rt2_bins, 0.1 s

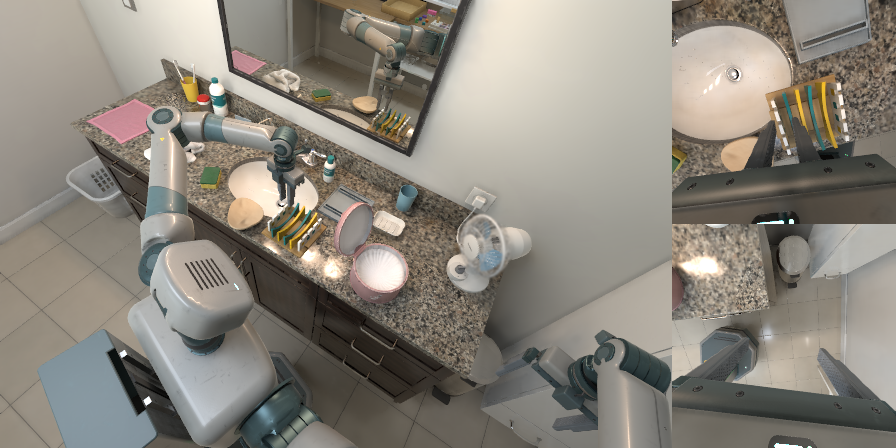R 509 -513 253, 0 0 -100, 0 -100 0, 128. L 503 356 116, 1 0 -100, 11 -99 0, 30. Base. Camera 62 -258 984, 47 39 -80, 74 -67 10

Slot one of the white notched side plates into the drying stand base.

0 128 128 128 128 128 128 0 124 129 124 128 129 133 188 128 128 128
